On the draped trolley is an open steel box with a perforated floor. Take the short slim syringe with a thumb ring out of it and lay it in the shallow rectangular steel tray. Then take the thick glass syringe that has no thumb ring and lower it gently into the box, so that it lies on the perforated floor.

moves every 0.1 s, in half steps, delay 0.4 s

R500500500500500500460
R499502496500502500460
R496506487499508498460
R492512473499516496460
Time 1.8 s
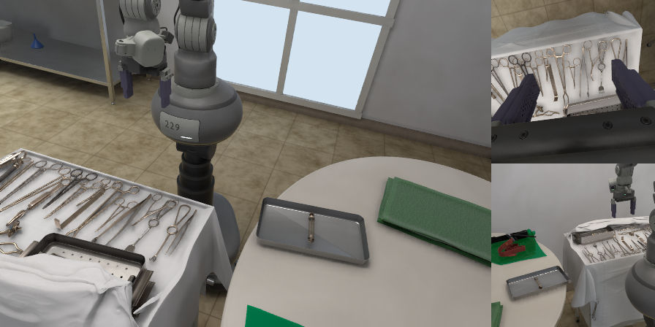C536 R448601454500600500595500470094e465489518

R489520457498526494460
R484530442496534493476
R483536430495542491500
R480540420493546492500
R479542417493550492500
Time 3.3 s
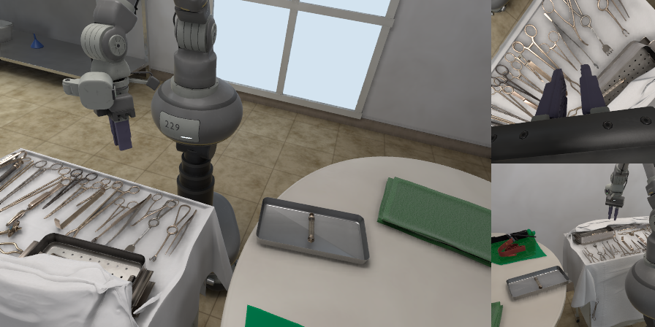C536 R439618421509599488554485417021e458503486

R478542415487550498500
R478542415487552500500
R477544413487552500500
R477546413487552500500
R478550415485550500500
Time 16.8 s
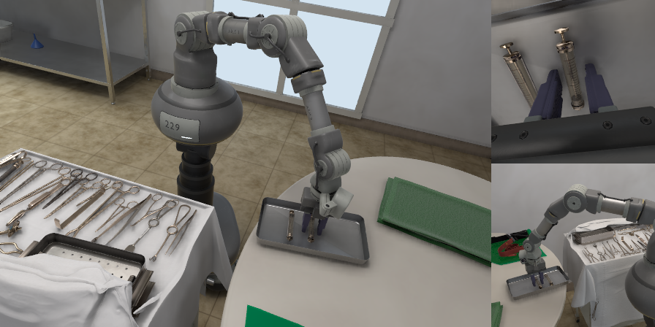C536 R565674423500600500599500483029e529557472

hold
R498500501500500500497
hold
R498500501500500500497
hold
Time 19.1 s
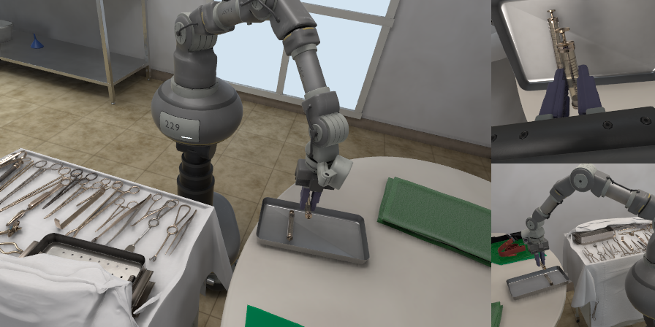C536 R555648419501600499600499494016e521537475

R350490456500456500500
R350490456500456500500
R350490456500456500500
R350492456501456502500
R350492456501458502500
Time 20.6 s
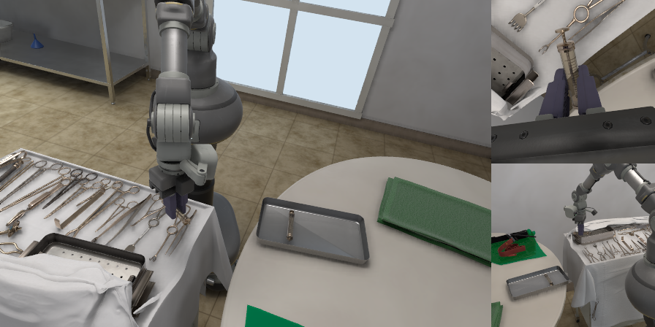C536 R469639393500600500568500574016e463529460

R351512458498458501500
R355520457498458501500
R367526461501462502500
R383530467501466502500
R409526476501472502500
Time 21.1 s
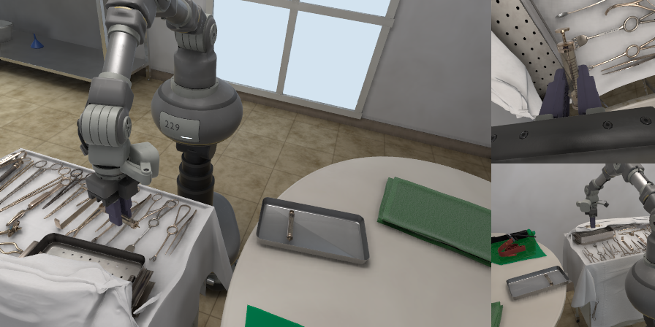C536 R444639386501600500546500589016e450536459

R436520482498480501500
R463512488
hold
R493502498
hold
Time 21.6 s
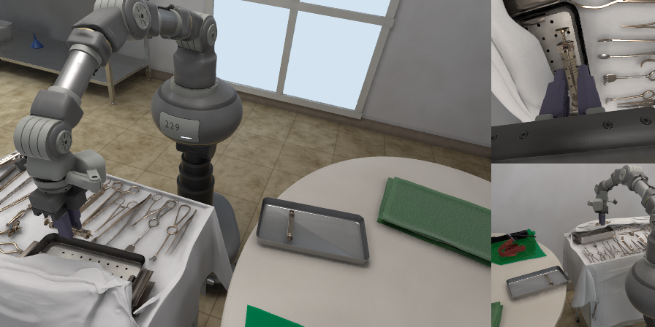C536 R421644379500600501524499597016e437552456

hold
hold
R508510500
R518524497
R526544496
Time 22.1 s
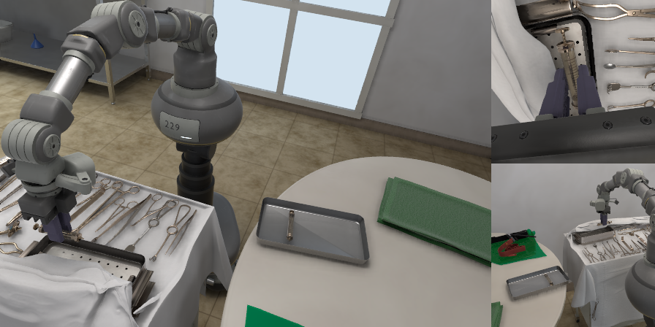C536 R418645378500600500521500598016e435556455

R530558495
R526564496500498500500
R518564497
R508560500
R504552499
R502540499
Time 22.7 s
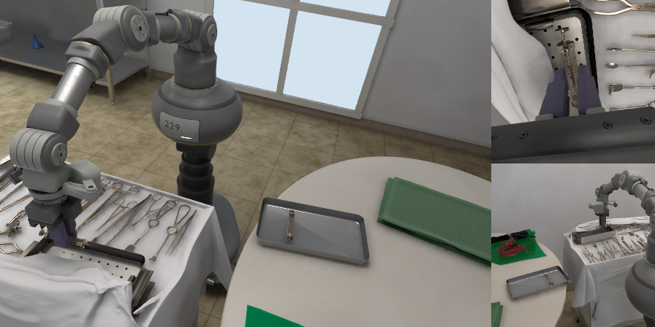C536 R421651377500600500521500598016e437561453

R500528500
hold
hold
R500502500
hold
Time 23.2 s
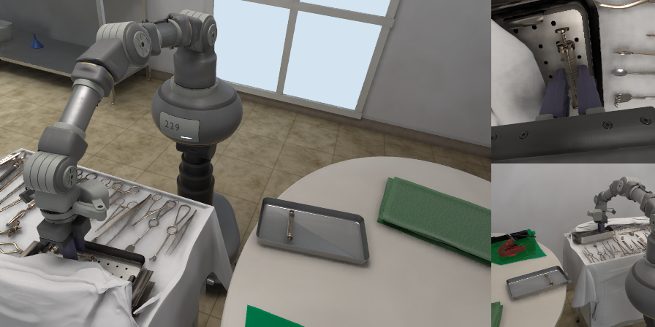C536 R423661377500600500520500598016e437567452

hold
hold
R501498502500500500506
hold
hold
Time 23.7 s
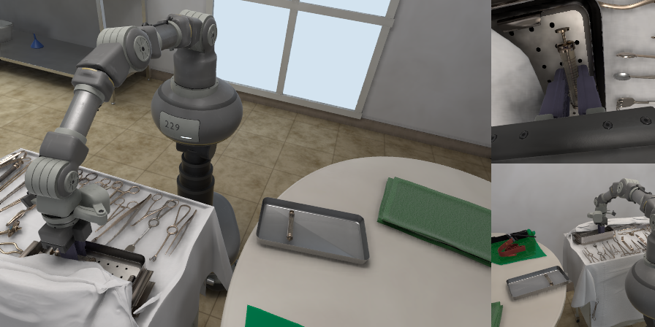C536 R423663377500600500520500598016e437568452

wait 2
R500500500
R500498500
R500488500
R500472500
R500450500
R501430502
R502414508
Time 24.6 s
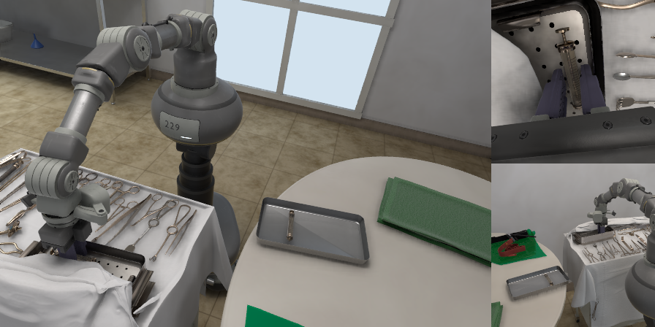C536 R423663377500600500520500598022e437568452

R505404515
R506404525
R506412534
R506428532
R506448527
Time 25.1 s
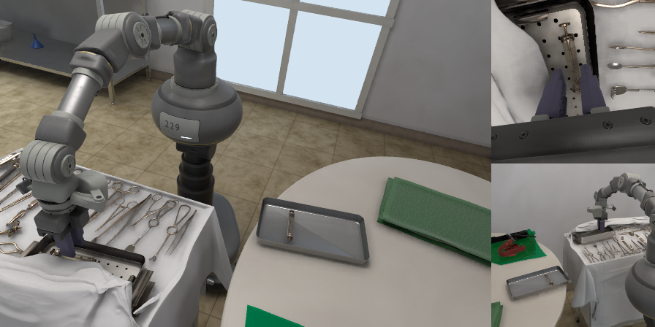C536 R423651377500600500520500598022e437558454

hold
R503484510
hold
hold
hold
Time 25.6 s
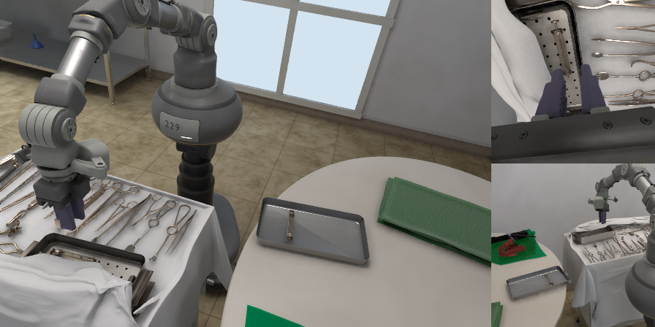C536 R424638382500600499520501598022e437545458

hold
R500490506500500500540
R502476514500500500540
R504454528500500500540
R509434541500500500540
R508424548500500500540
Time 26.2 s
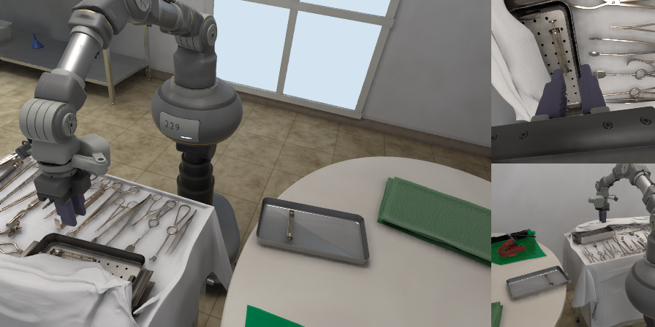C536 R424637383500600500520500598022e437543459

R509422550500500500540
R509436541500500500540
R507452531502500499540
R504470520502500499540
R503484510502500499532
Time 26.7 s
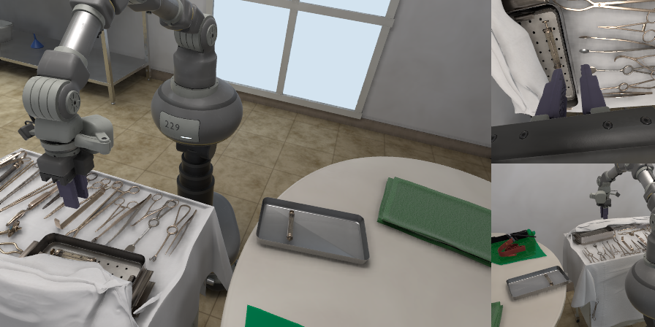C536 R425628389500600499520501598022e437534464

hold
hold
hold
hold
hold
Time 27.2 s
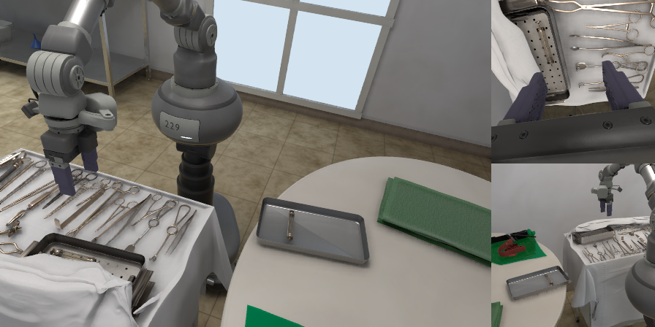C536 R426620394500600500520500598083e438525469

hold
hold
hold
hold
hold
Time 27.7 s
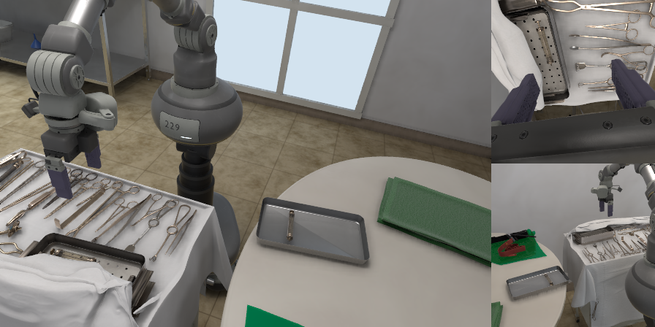C536 R426620394500600500520500598094e438525469

hold
hold
hold
hold
hold
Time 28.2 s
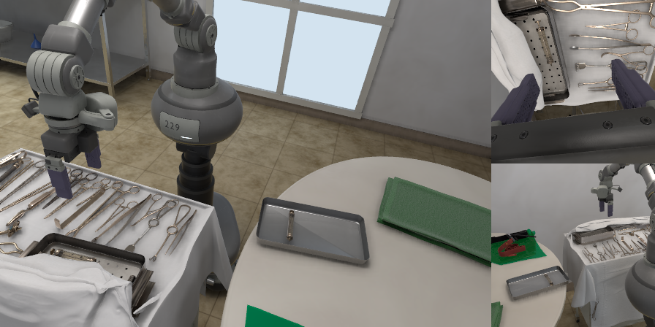C536 R426620394500600500520500598094e438525469

done
